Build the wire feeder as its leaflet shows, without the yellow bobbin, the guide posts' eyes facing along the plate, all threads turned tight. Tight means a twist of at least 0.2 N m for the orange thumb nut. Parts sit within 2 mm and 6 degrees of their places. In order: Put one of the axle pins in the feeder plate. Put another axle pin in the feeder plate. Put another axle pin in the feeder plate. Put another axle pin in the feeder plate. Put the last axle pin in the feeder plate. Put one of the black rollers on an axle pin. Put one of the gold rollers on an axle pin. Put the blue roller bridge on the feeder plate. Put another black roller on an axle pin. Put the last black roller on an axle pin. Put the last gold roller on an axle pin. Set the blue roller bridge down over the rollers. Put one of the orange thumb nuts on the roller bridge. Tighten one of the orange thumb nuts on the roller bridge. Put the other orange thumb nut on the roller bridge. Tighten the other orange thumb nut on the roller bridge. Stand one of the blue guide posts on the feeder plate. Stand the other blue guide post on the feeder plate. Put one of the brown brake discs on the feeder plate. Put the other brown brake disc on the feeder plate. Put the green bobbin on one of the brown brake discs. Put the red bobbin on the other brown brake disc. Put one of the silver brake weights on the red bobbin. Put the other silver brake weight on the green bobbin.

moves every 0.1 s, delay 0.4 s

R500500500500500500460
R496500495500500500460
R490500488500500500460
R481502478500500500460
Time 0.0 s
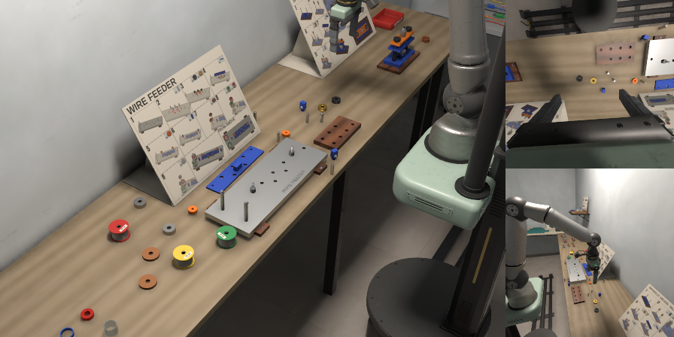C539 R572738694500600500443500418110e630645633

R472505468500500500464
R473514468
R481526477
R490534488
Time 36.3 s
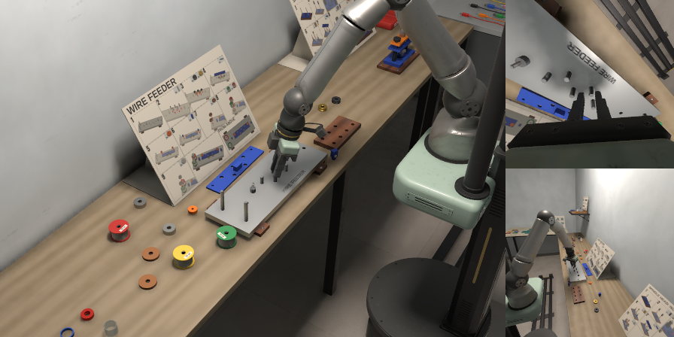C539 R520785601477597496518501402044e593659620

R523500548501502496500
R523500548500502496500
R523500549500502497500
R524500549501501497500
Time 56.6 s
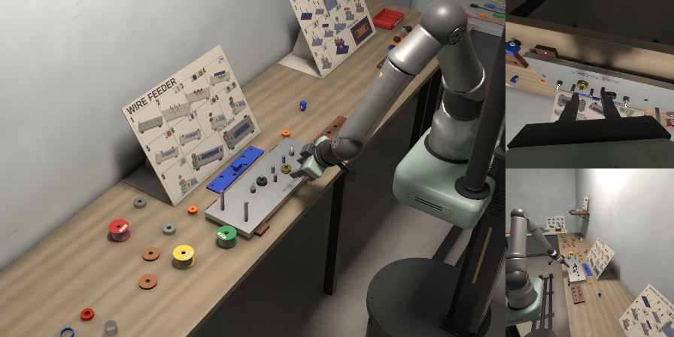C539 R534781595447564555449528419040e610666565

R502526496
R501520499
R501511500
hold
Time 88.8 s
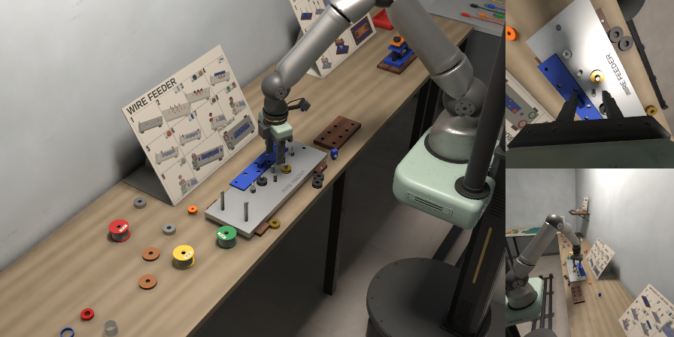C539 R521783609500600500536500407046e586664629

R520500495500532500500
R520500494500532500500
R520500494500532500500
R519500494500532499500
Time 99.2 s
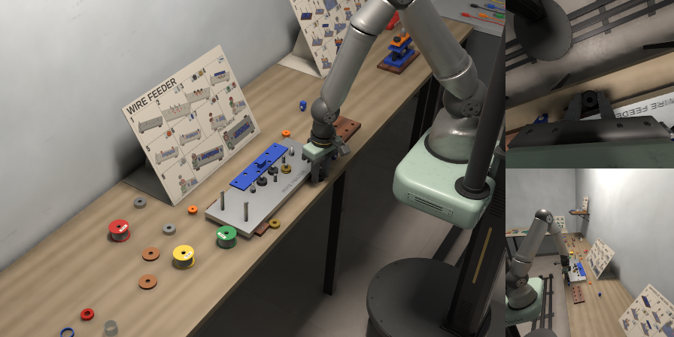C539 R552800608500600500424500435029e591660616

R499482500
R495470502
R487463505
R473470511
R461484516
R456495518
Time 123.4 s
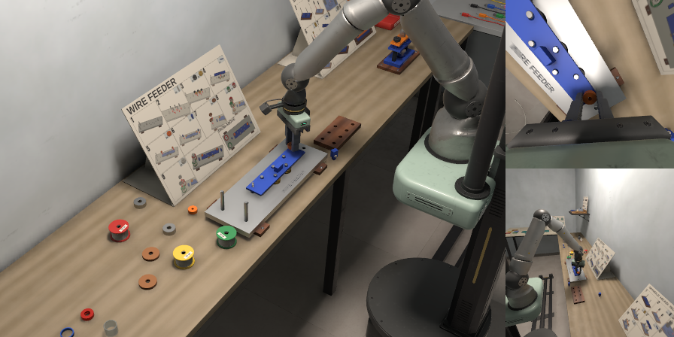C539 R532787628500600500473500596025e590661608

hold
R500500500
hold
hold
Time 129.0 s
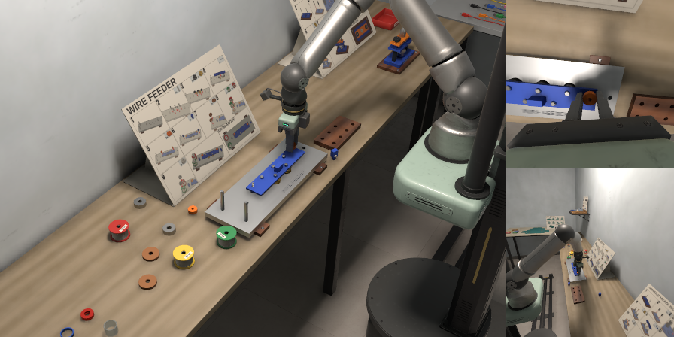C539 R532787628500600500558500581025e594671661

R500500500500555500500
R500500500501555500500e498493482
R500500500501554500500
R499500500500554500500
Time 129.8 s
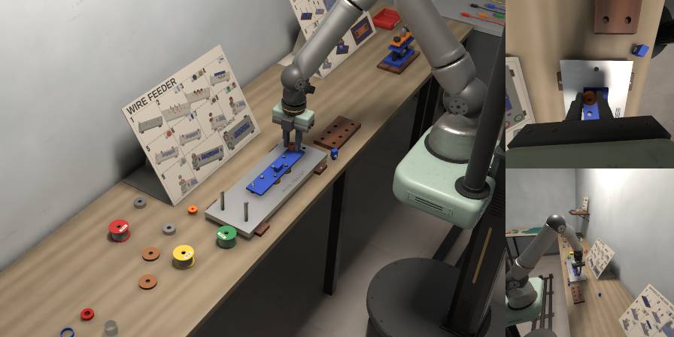C539 R532787628500600500576500434025e592663643

R499500500500554500500
R499500500501554500500
R499500501501555500500
R499500501500555500500
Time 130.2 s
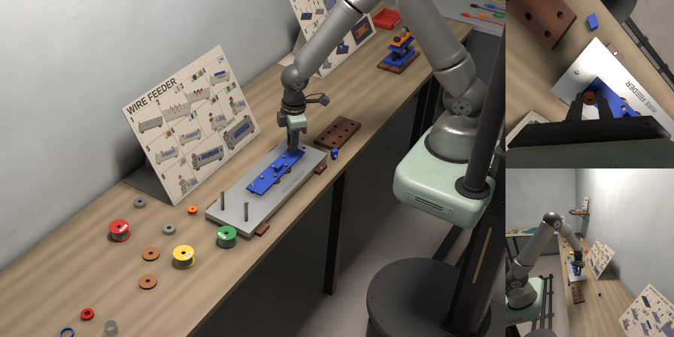C539 R532787628500600500502500400025e592661635

R499500501500554500500
R499500501501554500500
R499500501501555500500
R499500501501555500500
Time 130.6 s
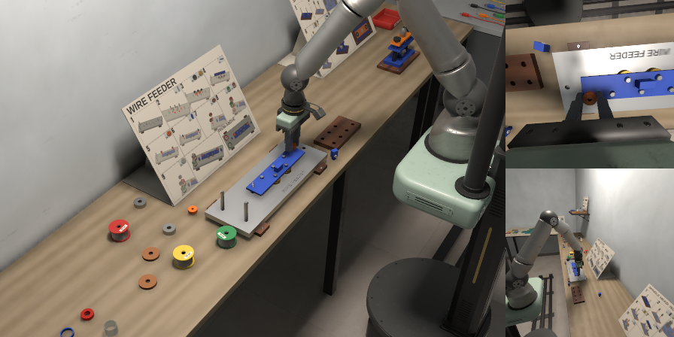C539 R532787628500600500428500431025e591660627

R500500501501554500500
R500500501501554500500
R500500501500555500500
R500500501500555500500
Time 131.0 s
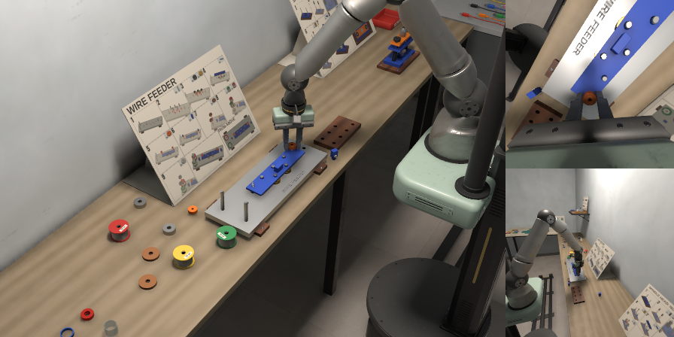C539 R532787628500600500400500507025e590660619

R500500501501554500500e498503484
R500500501501554500500
R500500501500546500500
R500500500500525500500
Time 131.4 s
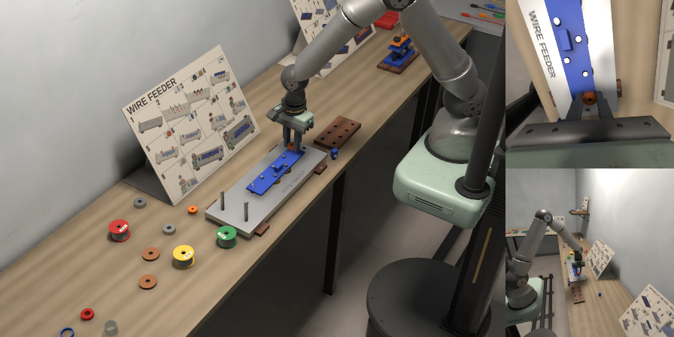C539 R532787628500600500438500579025e590661611

hold
hold
R500500500500500500510
hold
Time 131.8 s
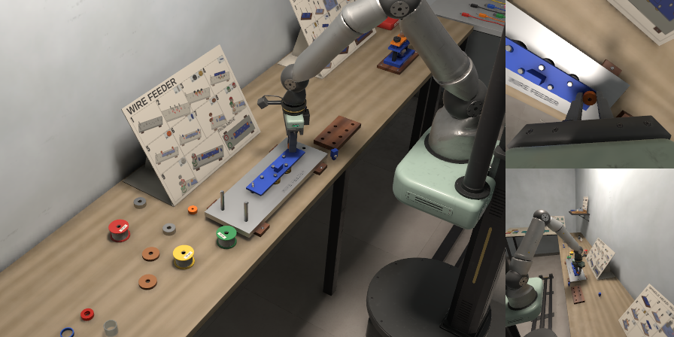C539 R532787628500600500505500600025e589662606

hold
hold
R500500500500498500500
R500500500500481500500
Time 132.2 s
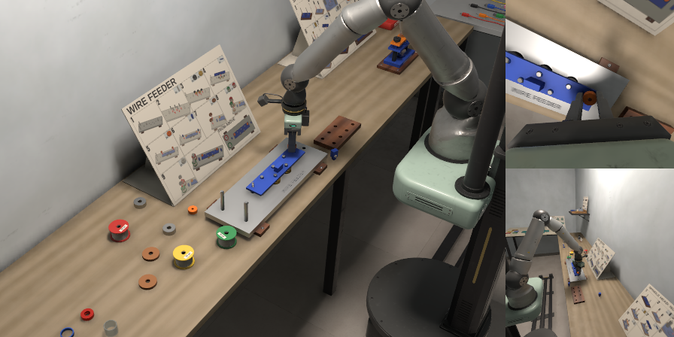C539 R532787628500600500507500600035e589662606

R500500500500459500500
R500500501500448500500
R500500500500446500500
R500500500500446500500
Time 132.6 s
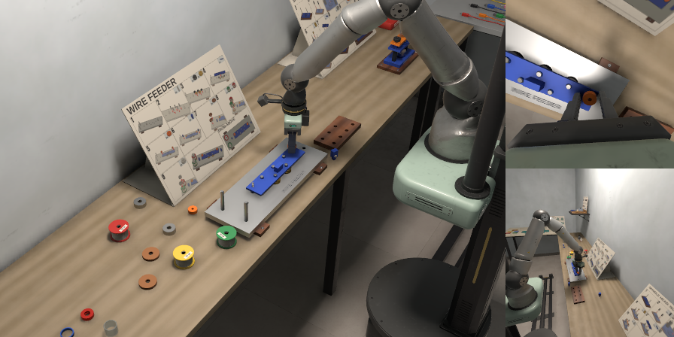C539 R532787628500600500502500600035e589662607

R500500500500446500500
R500500500500446500500
R500500500500445500500
R500500500500445500500
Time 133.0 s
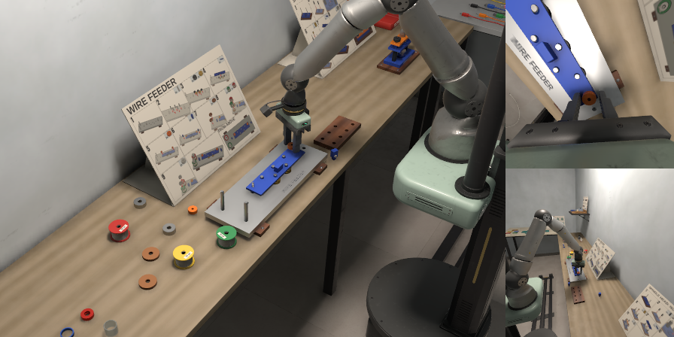C539 R532788628500600500432500573035e590660614

R500500500500446500500
R500500500500446499500
R500500500500446499500
R500501500500446500500
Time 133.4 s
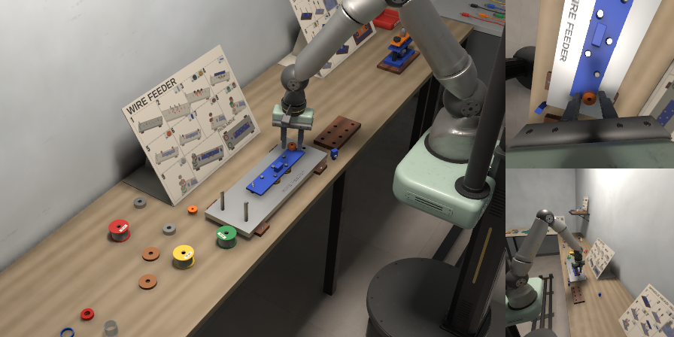C539 R532787628500600500400500498035e591660621

R501501500500446500500e502502522
R500500500500445500500
R500499501500445500500
R500500500500446499500
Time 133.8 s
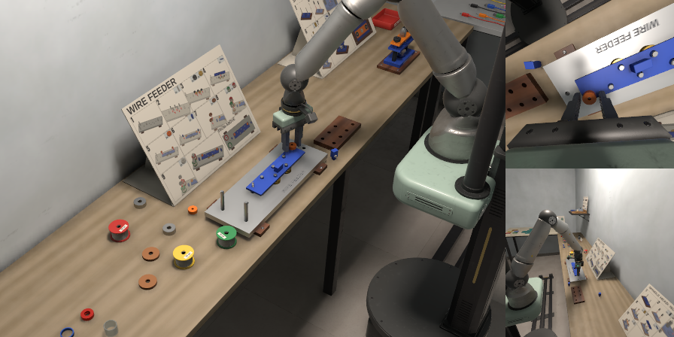C539 R532787628500600500433500425035e591660629

R500501500500446499500
R500500500499446500500
R501500499499446500500
R500500500500446500500
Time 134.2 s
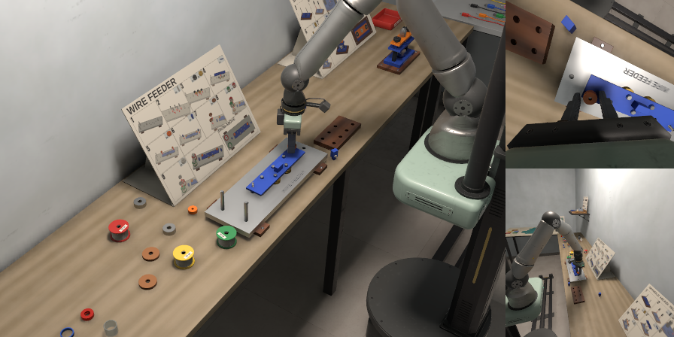C539 R532787628500600501511501401035e592662638

R499500500500446500500
R500500500500445500500
R500501500500445500500
R500500500500446500500
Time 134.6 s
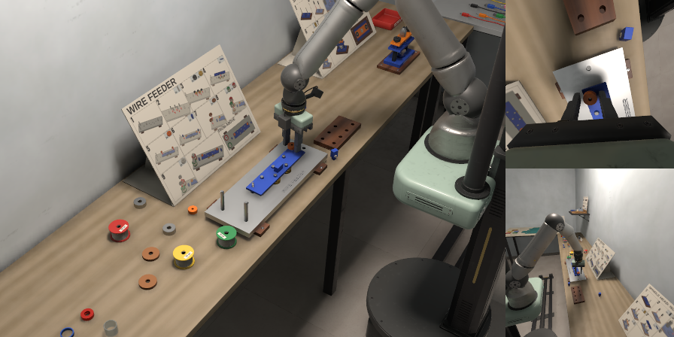C539 R532788628500600500581500441035e593664646

R500500500500446500500
R500500500500445500500
R500500500500445500500
R500501500500446500500e501516524
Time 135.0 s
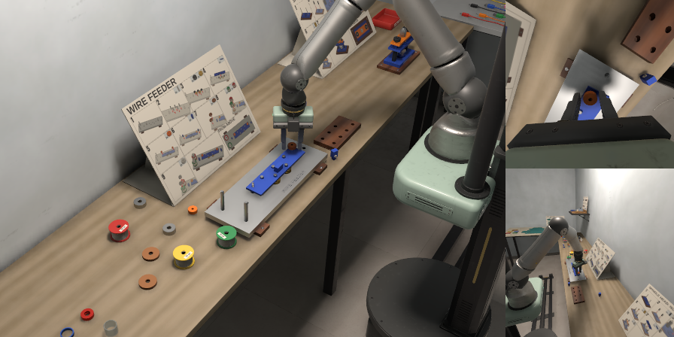C539 R532788628500600500598500520035e593668655

R501501500500448500500
R500500500499464500500
hold
R500500500500498500500
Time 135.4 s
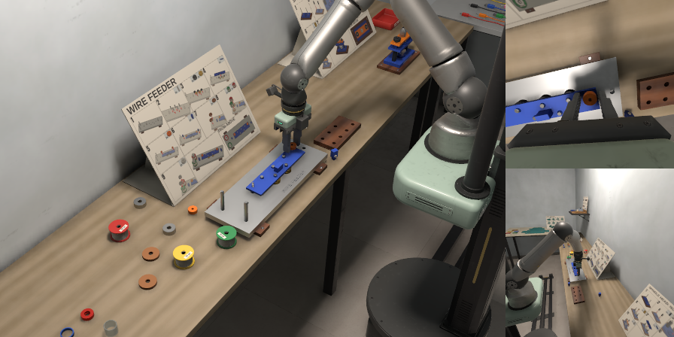C539 R532787628500600501551499586035e593674665

hold
R500500500500500500465
hold
hold
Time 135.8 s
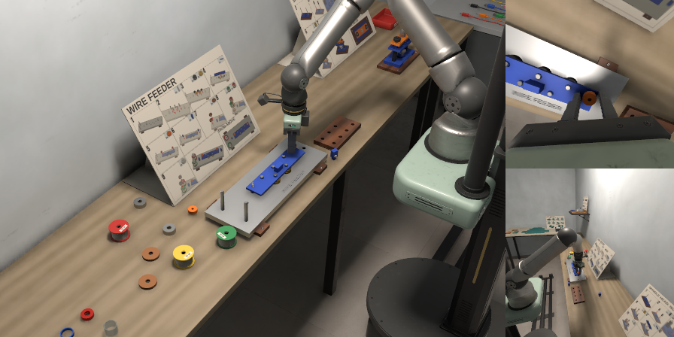C539 R532788628500600500511500599035e594677669

hold
R500500500500502500500
R500500500500519500500
R500500500500541500500
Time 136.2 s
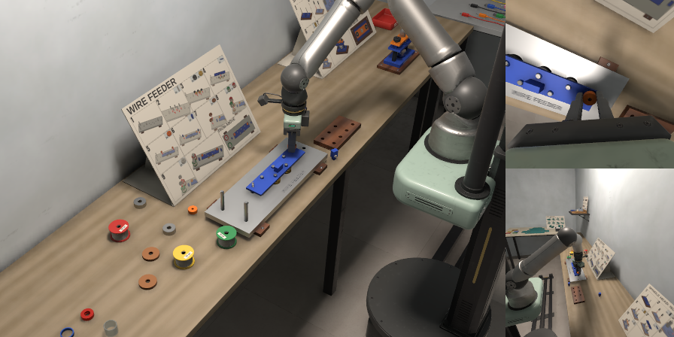C539 R532787628500600500511500599025e594676668

R500500500500552500500
R500500500500554500500
R500500500500554500500
R500500500500554500500
R500500500500554500500
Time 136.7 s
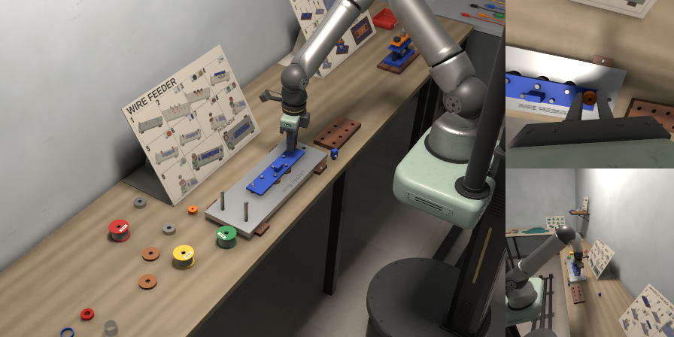C539 R532788628500600500550500587025e594672663

R500500500500555500500
R500500500500555500500
R500500500500554500500
R500500500500554500500
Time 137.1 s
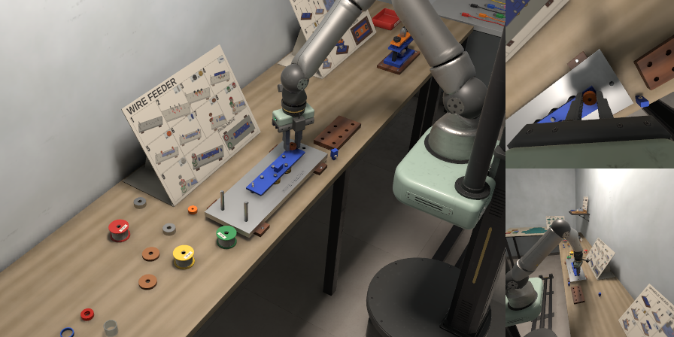C539 R532788628500600500598500522025e593667653

R499500500500554500500e498495483
R499501500500555500500
R499501500500555500500
R499501500500554500500
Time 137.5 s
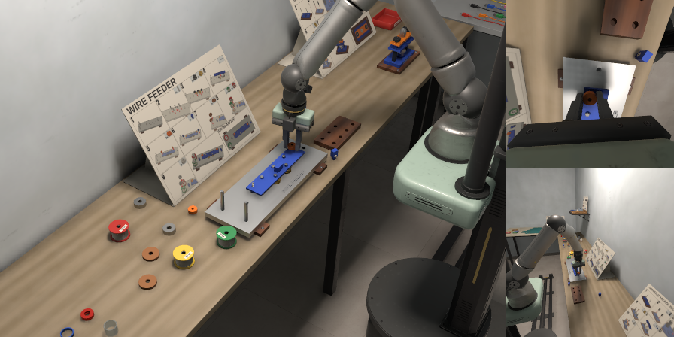C539 R532788628500600500582500443025e593663644

R499501500500554500500
R499501500500554500500
R499501500500554500500
R499501501500555500500
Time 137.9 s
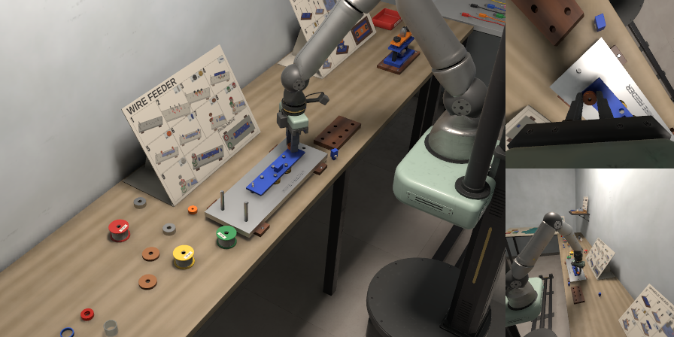C539 R532788628500600500512500401025e592661636

R499501501500555500500
R499501501500554500500
R499501501500554500500
R499501501500555500500
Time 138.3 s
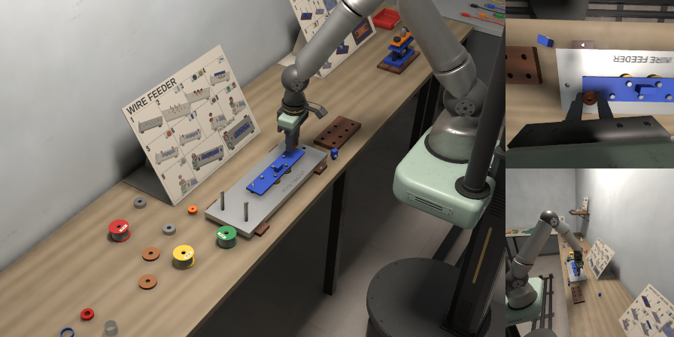C539 R532788628500600500435500424025e591660628

R499501501501555500500e498501485
R500501501501554500500
R500501501500554500500
R500501501500555500500
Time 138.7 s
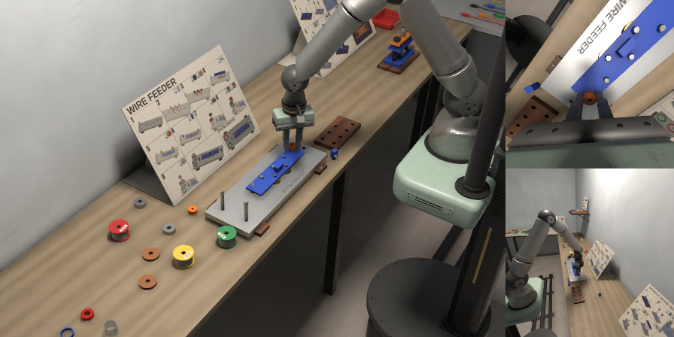C539 R532788628500600500400500496025e590660620

R500501501500555500500
R500501501500555500500
R500501501500553500500
R500501500500535500500
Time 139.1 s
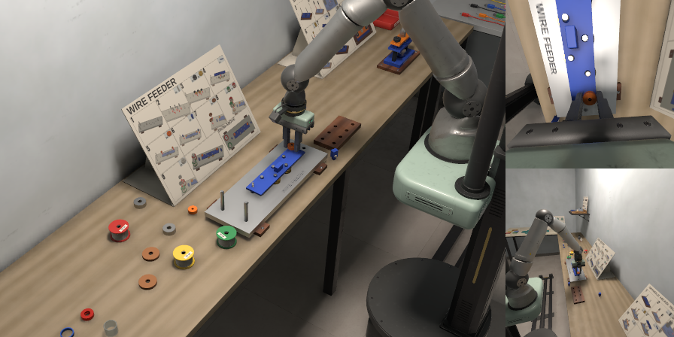C539 R532788628500600500430500571025e590661613

R500501500500513499500
hold
R500501501500500500500
hold
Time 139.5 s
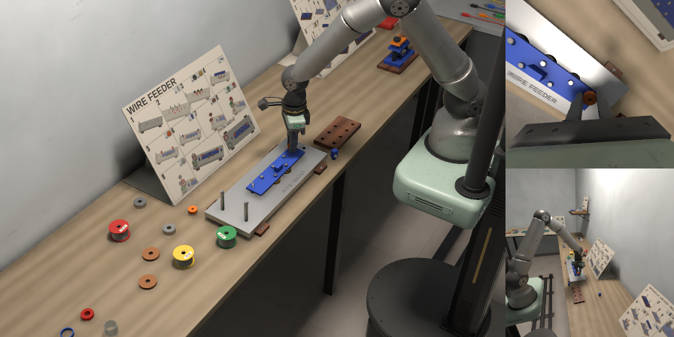C539 R532788628500600500502500600025e589662606

R500501500500500500511
hold
R500500500500498500500
R500500500500481500500
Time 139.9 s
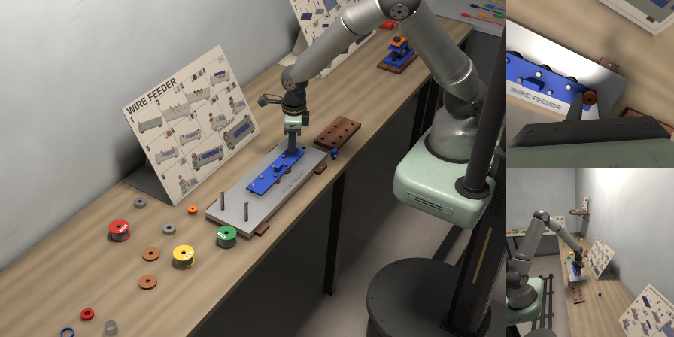C539 R532788628500600500507500600025e589662605

R500500500500459500500
R500500500500448500500
R500500500500446500500
R500500500500446500500
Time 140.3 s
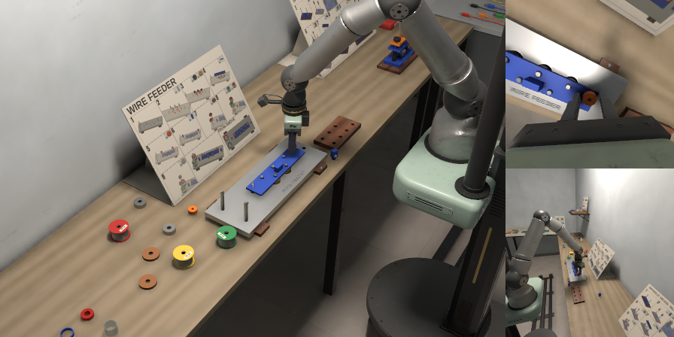C539 R532788628500600500496500600036e589662606

R500500500500445500500
R500500500500445500500
R500500500500446500500
R500500500500446500500
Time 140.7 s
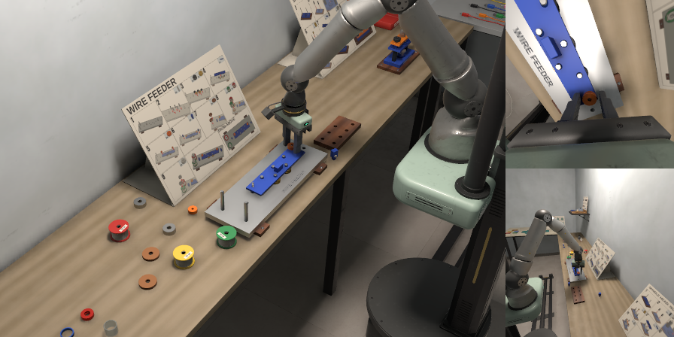C539 R532788628500600500425500566036e590661614

R500500500500446499500
R500500500500446499500
R500500500499446500500e502501522
R500500500499446500500
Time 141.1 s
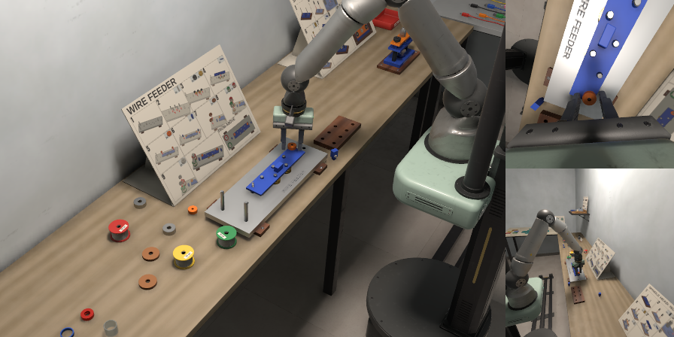C539 R532788628500600501401500488036e590660621

R500500501500445500500
R500500500500445500500
R500500500500446500500
R500500500500446500500
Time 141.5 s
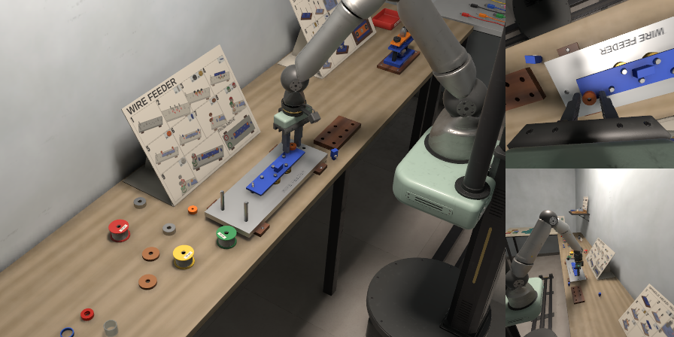C539 R532788628500600500442500419036e591661630

R501500500500446500500
R500501500500446500500
R500500500500445500500
R500500500500445500500e501507522
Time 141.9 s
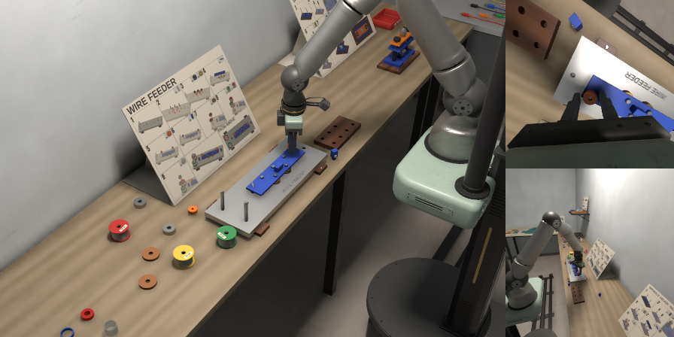C539 R532788628500600500521500402036e592662638

R500500500500446500500
R500500500500446500500
R500500500500446500500
R500501500500446500500
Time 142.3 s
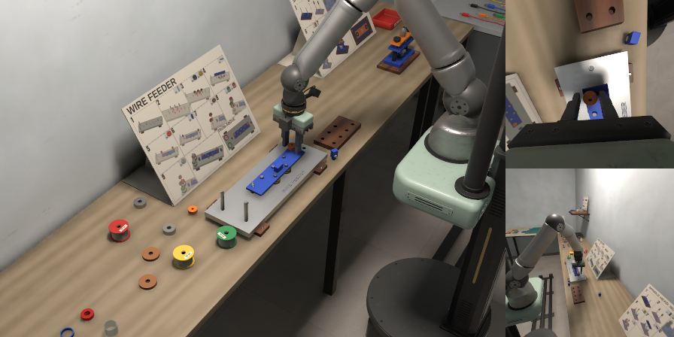C539 R532788628500600500587500450036e592664646

R500501500500445500500
R500500500500445500500
R500500500500446500500e501515524
R500500500500446500500
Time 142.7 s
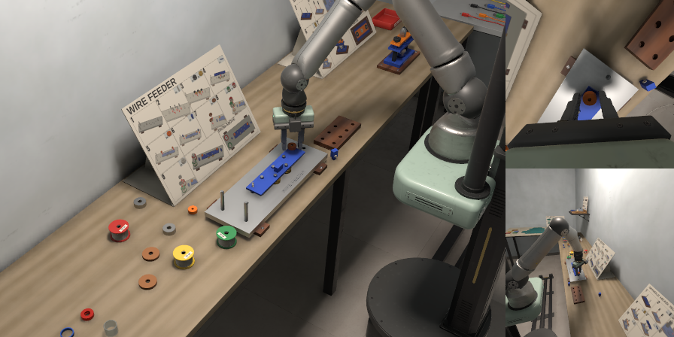C539 R532788628500600500596500530036e593668655

R500500500500447500500
R500500500500464500500
R500501500500486500500
hold
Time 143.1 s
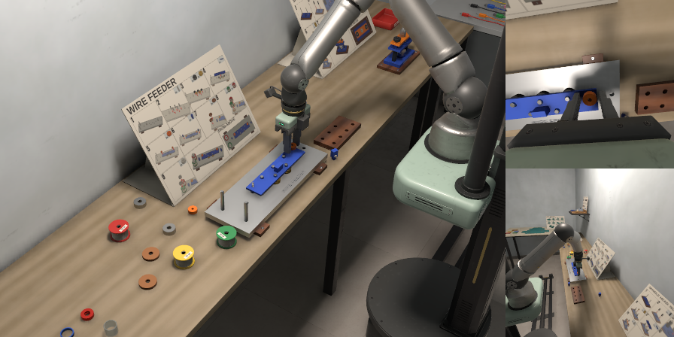C539 R532788628500600500542500591036e593674665

hold
R500500500500501500465
hold
hold
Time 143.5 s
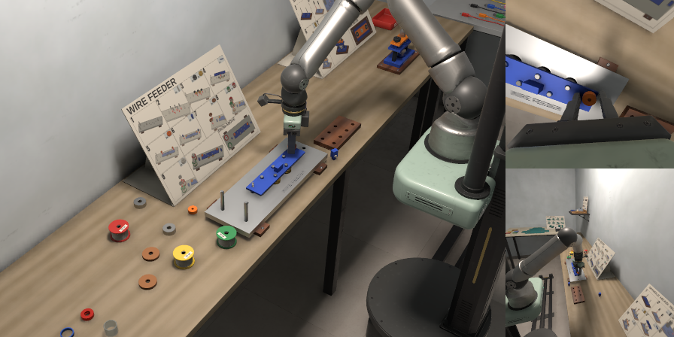C539 R532788628500600500511500599036e593677669

R500500500500500500500
R500500500500501500500
R500500500500518500500
R500500500500541500500
R500500500500552500500
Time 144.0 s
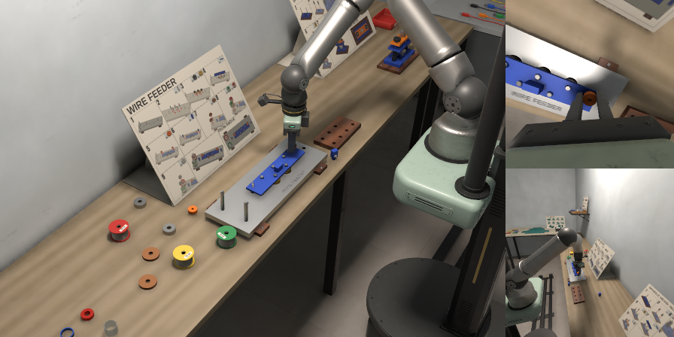C539 R532788628500600500511500599024e593677668

R500500500500554500500
R500500500500554500500
R500500500500555500500
R500500500500555500500
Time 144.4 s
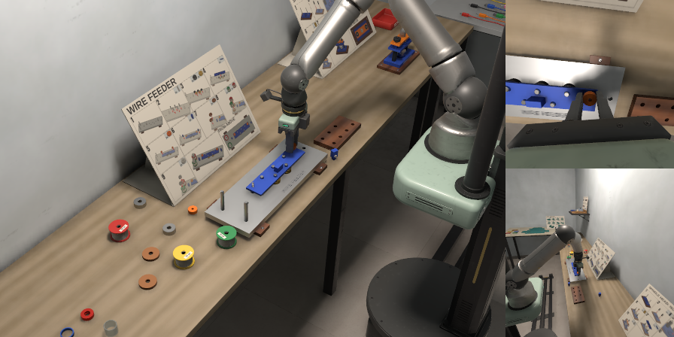C539 R532788628500600500558500581024e593673663

R500500500500554500500
R500500500500554500500
R500500500501555500500e499493482
R499500500501555500500
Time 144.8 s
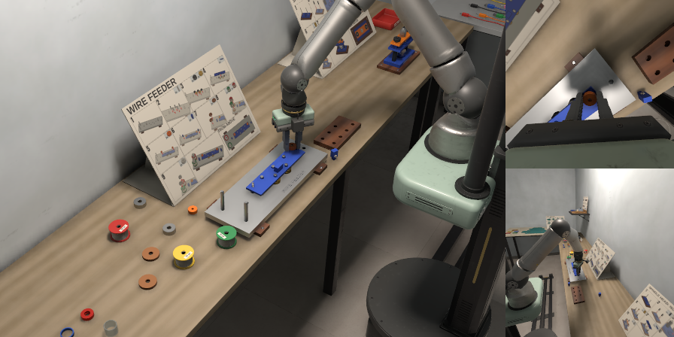C539 R532788628500600500599500511024e593667653

R499500500500554500500
R499500500500554500500
R499500500500555500500
R499500500500555500500
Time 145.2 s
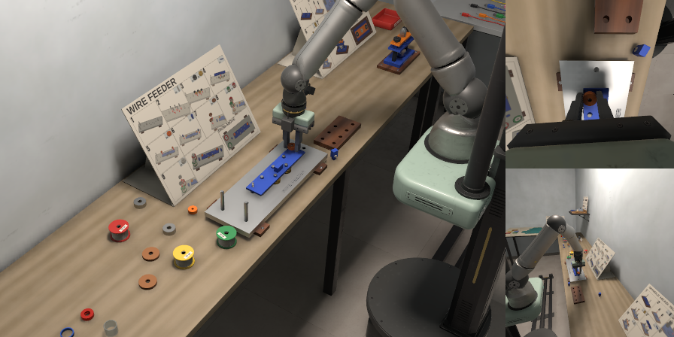C539 R532788628500600500575500434024e592664645

R499500500500554500500
R499500500500554500500
R499500501500554500500
R499500501500555500500
